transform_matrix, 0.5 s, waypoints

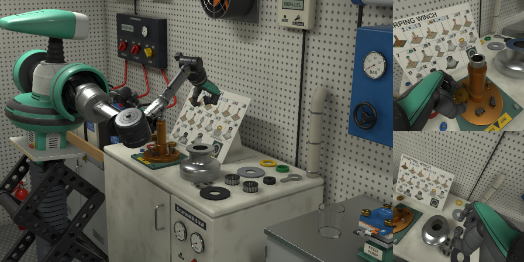R 450 -332 1115, 1 34 -94, 100 -1 0, 9, tips 18 30 106, 18 64 108, 7 43 74, -10 40 66, -21 39 59. L 474 49 902, -8 -42 -90, -98 18 0, 21, tips 15 -23 124, 15 -72 125, 6 -45 63, -10 -42 56, -22 -42 51. Base. Camera -666 -1875 1595, 55 78 -29, 82 -58 0
right matrix: 0.006 1.000 0.005 0.450 0.940 -0.007 0.342 -0.332 0.342 0.003 -0.940 1.115; gripper: 0.009; thumb: 0.018 0.030 0.106; index: 0.018 0.064 0.108; middle: 0.007 0.043 0.074; ring: -0.010 0.040 0.066; little: -0.021 0.039 0.059
left matrix: -0.166 -0.983 -0.076 0.474 -0.890 0.182 -0.419 0.049 0.426 -0.002 -0.905 0.902; gripper: 0.021; thumb: 0.015 -0.023 0.124; index: 0.015 -0.072 0.125; middle: 0.006 -0.045 0.063; ring: -0.010 -0.042 0.056; little: -0.022 -0.042 0.051
base: 0.000 0.000 0.000

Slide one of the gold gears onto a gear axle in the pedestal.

right thumb: 0.018 0.029 0.106; ring: -0.010 0.040 0.065
left matrix: -0.169 -0.983 -0.069 0.473 -0.887 0.182 -0.423 0.047 0.429 -0.011 -0.903 0.893; gripper: 0.005; thumb: 0.016 -0.037 0.121; index: 0.017 -0.059 0.122; ring: -0.010 -0.043 0.056; little: -0.021 -0.042 0.051
